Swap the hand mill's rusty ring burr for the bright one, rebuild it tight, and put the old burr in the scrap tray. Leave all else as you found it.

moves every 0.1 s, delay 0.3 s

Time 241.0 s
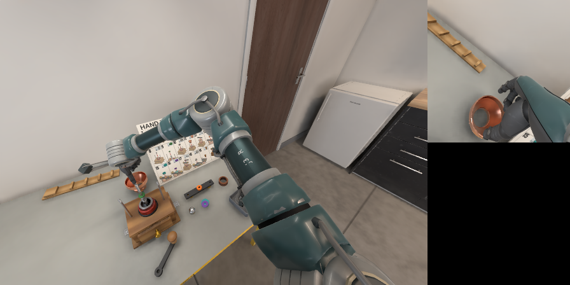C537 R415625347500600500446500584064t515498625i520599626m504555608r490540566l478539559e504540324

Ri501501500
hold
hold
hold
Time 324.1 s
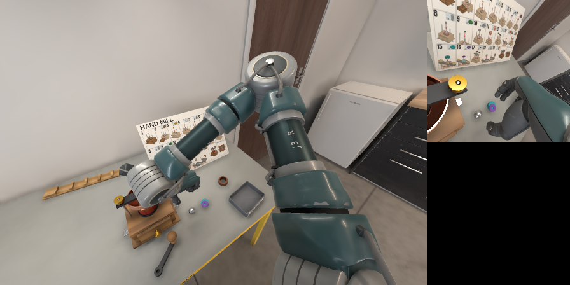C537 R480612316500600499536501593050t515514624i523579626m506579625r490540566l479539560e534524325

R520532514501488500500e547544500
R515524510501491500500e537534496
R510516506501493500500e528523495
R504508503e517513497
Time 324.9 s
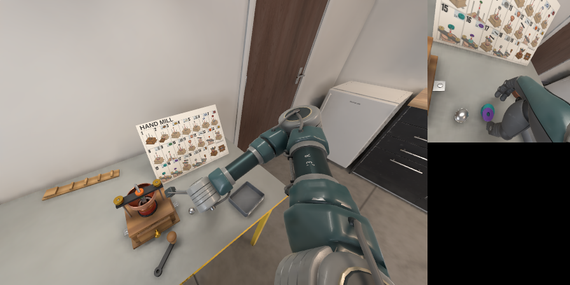C537 R494636326500600499504501600050t515514624i523579626m506579625r490540566l479539560e563553328

hold
hold
R499499499
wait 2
R500501499
R500506498
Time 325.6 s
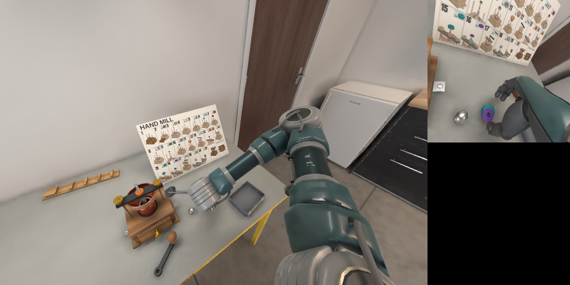C537 R494636326500600499504501600050t515514624i523579626m506579625r490540566l479539560e563553328

R500512498500501500500
R500514498
R500513499
R500507499
R500503498
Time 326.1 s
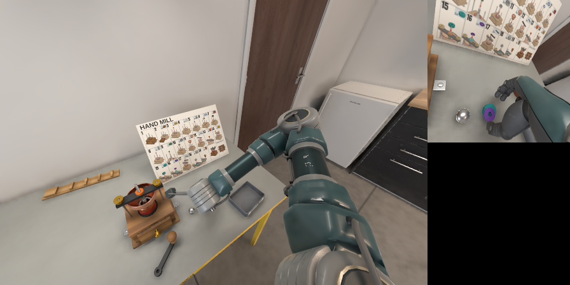C537 R494638326500600500505500600050t515514624i523579626m506579625r490540566l479539560e562554328

hold
hold
hold
Rt500505500i500494500m500494500
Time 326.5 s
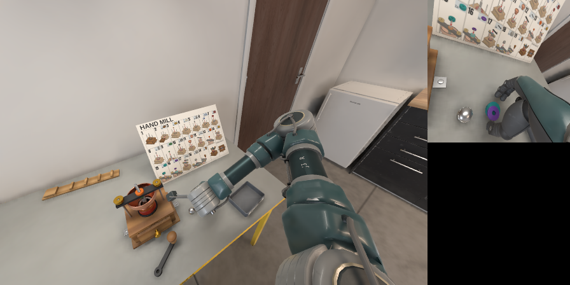C537 R494642326500600499505501600050t515514624i523579626m506579625r490540566l479539560e561556329

Rt500511500i500489500m500489500
Rt500512500i500489500m500489500
Rt500502500i500498500m500499500
Rt501506499i500496499m500497499r500500498l500500499
Rt500503500i500498500m500498500r499500500l501500500
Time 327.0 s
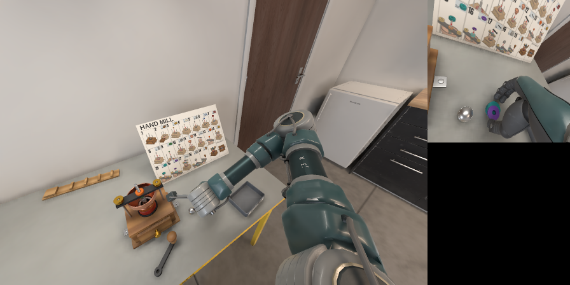C537 R494642326500600499505501600036t515521624i523571626m506572625r490540566l479539560e561556329

Rt500502500i500497500m500498500
Rt500505499i500496499m500496499r500500499l500500499
Rt500501500i500499500m500499500r501500500l500500501
Rt500505499i500498499m500498499r500500499l500500499
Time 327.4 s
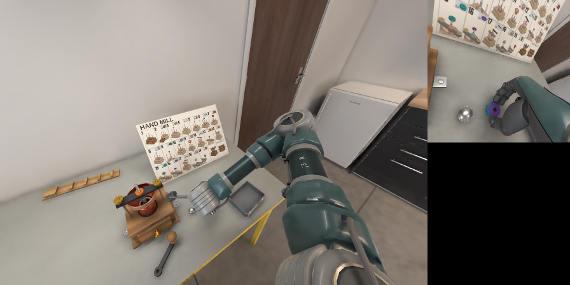C537 R494642326500600499505501600026t515526624i523567625m506568625r490540566l479539559e561556329

Rt500499500i500501500m500501500r500500501l500500501
Rt500504499i500498499m500498499r500500499l500500499
Rt500505499i500498500m500497500r500500497l501500497
Rt500504499m500498500
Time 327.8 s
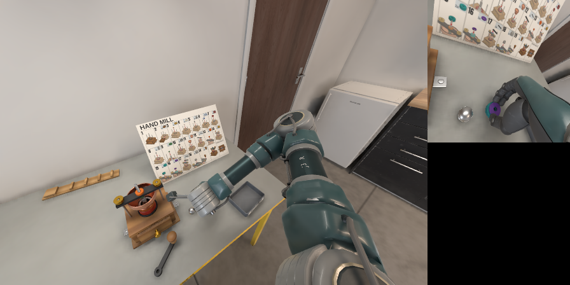C537 R494642326500600499505501600021t515529624i523565625m506566625r490540565l479539559e561556329

Rm500498500r500500497
Rt500501500m500499500r500500497l500501498
R499500499r500501498
hold
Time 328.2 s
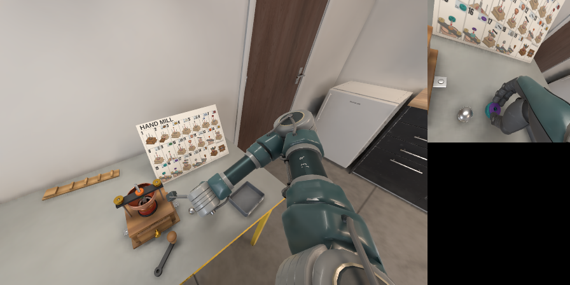C537 R494642326500600499505501600018t515531623i523564625m506565625r490540562l479539556e561556329

Rt500500501
R499500499
Rt500499500r500500501l500500501
Ri500501500r500500502
Rl500500502
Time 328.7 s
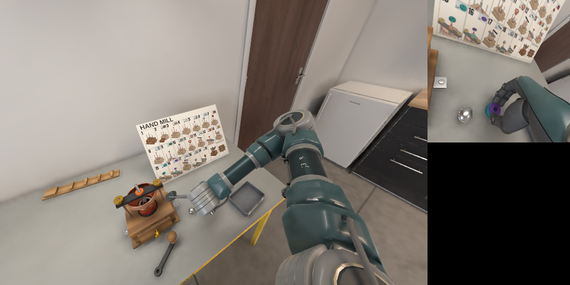C537 R494642326500600499505501600019t515531624i523563625m506565625r490541560l479540555e561556329

Ri500501500m500501500r500500501l500500501
Ri500499500m500501500r500500499l500500499
Rt500499500i500501500
Rt500498500m500502500
Rt500497500i500503500m500503500r500500499
Rt500497500i500503500m500504500
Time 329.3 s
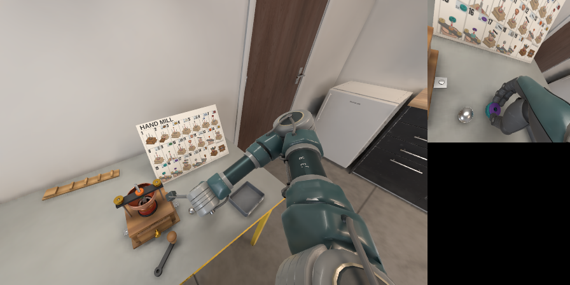C537 R494642326500600499505501600020t515530624i523564625m506565625r490541562l478540556e561556329

Rt500491500i500509500m500508500r500500502l500500501
Rt500491501i500509501m500508501l501499502
Rr500499504l501499503
Ri500503500r500500502
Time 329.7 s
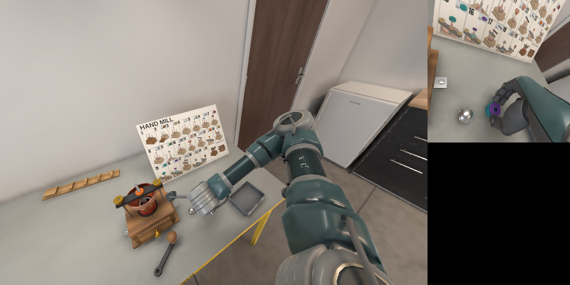C537 R494642326500600499505501600025t515527624i523566625m506568625r490541561l478540555e561556329

Rm500501500r500500502l500500502
Rt500499500i500501500
Rr499500501l500500501
Rl500500501
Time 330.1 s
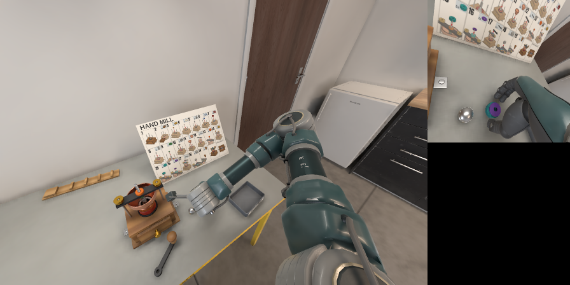C537 R494642326500600499505501600042t515518625i524575626m506576626r491540564l479539558e561556329

R500501499r500500501
R500504499
R500507499
R500507499
R501506499
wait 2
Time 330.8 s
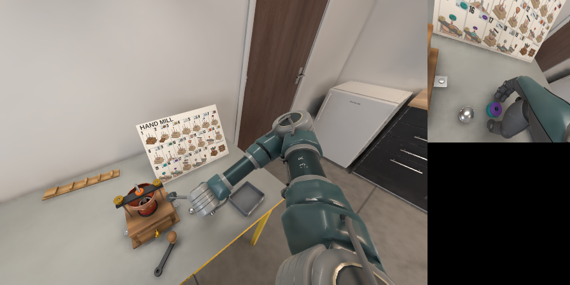C537 R494643326500600499505501600044t515517625i524576626m506576625r490540566l479539560e560557329

Rt500503500i500497500m500497500
Rt500509500i500491500m500491500
Rt500503500i500499500m500499500
Rt501511498i500496499m500496499r500500498l500500498
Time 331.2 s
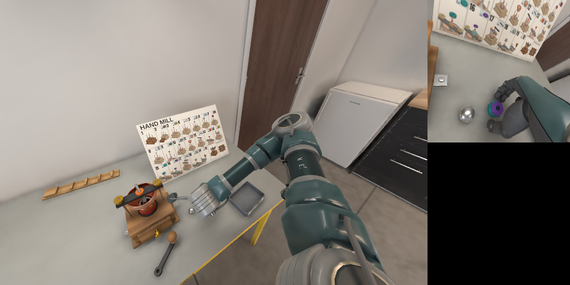C537 R494645326500600499505501600044t515517625i524576626m506576625r490540566l479539560e560558329

Rt501519496i499493498m500494498r500500497l501500497
Rt501520495i499491498m500491497
Rt501514497r500500497l501501497
Rt501513497i499492499m500494499r500500497
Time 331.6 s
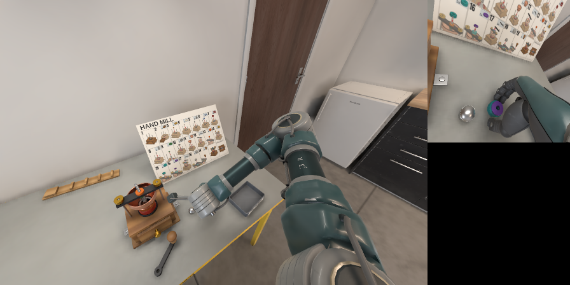C537 R494645326500600499505501600033t515523624i524571625m506571625r490540565l479539559e560558329

R500498498l500500498
R499488498t501513497r500500497l500500498
R497475498500499500500t501512497l500500498
R489462496500494500500t501509498i500493498m500496498r500500497l500501498
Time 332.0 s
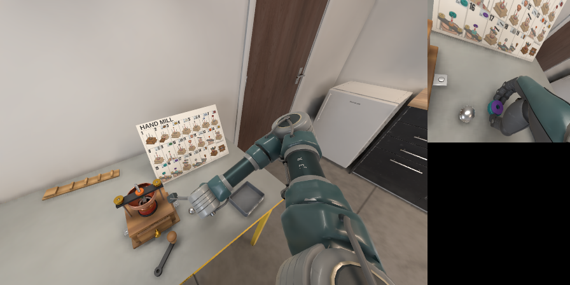C537 R494645326500600499505501600025t515528623i523569625m506568625r490540561l479540555e560558329

R480455493500488500500l500501498e501475497
R473451492500484500500t502511497i499493498m500495498r499501498e497471497
R470450491500482500500t502514497i499493499l500501499e495470496
R469449491500482500500t502515496i498492498m500494498l500501499
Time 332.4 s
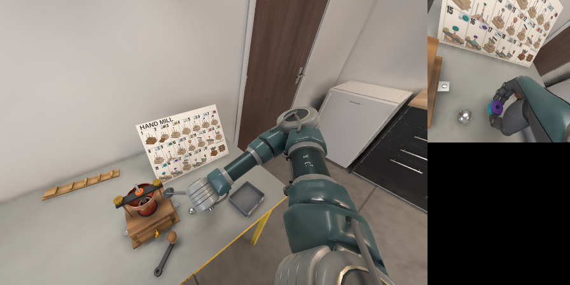C537 R491634325500600499500501600026t515527624i524568625m506567625r491540558l479540553e562554328

R469450491500482500500r500501499
R469450491500482500500t502515496i498490497m500493498
R469450491500481500500r500502499
R469450490500481501500
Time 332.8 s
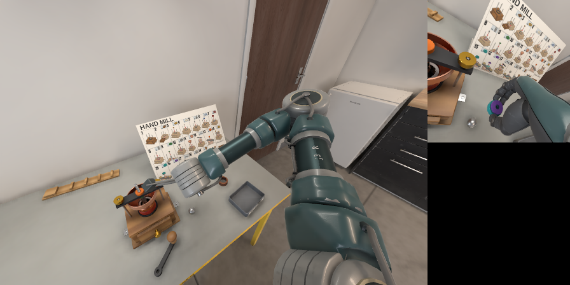C537 R480614322500600499476501597025t515528624i524569625m506567624r490541557l478541551e560542327

R467453490500480501500e492477493
R461462488500477500500
R454473486501473500500
R453488486500472500500
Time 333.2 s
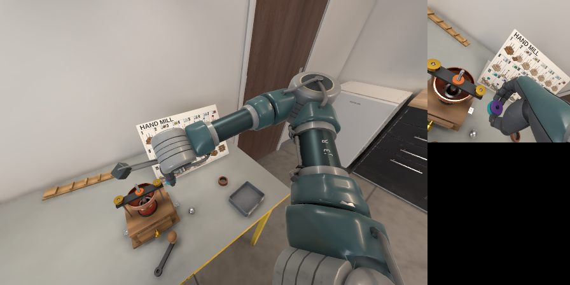C537 R467594319500600499451501587025t515527624i523568625m506567624r490543556l478542551e557532325

R458499487500474500500
R471508491500482501500
R484513494500490501500
R494510497
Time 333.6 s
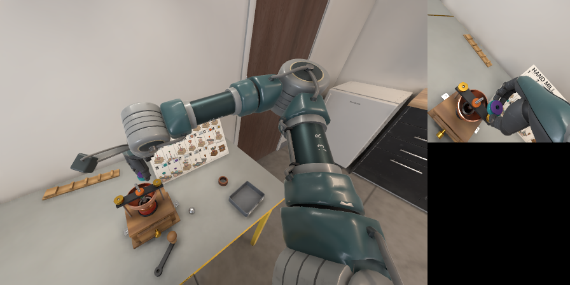C537 R449585315501600499423501564025t515527624i523568625m506567624r490543556l478542551e548526325

R498504498t501511497i499493498m500496499
hold
hold
Ri499493499
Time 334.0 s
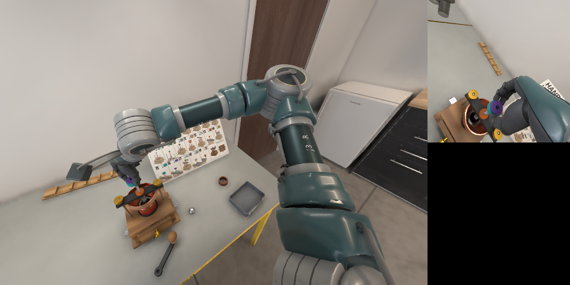C537 R443588313500600499415500553025t515527624i523568625m506567625r490543556l478542551e542529327

hold
R501501499
hold
hold
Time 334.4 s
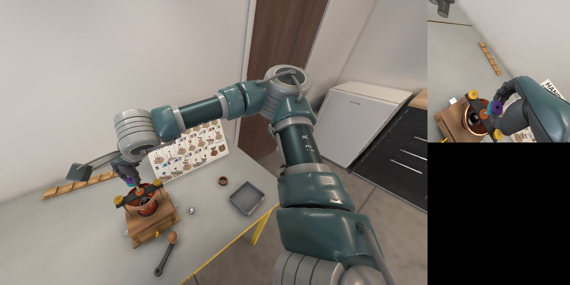C537 R443588313500600499415500553025t515527624i523568625m506567625r490543556l478542551e542529327

hold
R500504498
R501509499
R501514499
R500516499
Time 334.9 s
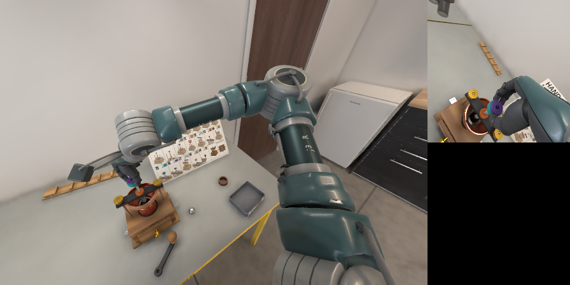C537 R443589313500600499415500553025t515527624i523568625m506567625r490543556l478542551e543529327

R500518498e497506502
R500518498501501500500
R500512498501508500500
R499506498500517500500
